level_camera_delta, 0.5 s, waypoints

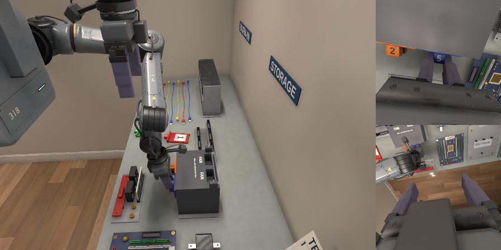R -128 209 466, 0 100 0, 2 0 -100, 94. L -98 685 603, 20 98 0, 2 0 -100, 23. Base. Camera 806, -2 58 82, 100 4 0

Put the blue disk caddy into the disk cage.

R501500500 L501495500500500499513 B500500500
